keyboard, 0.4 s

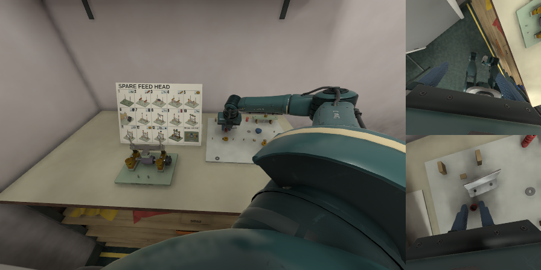R 130 454 601, 1 91 41, 100 1 -6, 26. L -316 166 1, 0 100 0, 74 0 67, 110. Base. Head -42 40. Camera 1330, 0 64 77, 100 0 0

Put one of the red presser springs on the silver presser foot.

R> a1 f1 x26
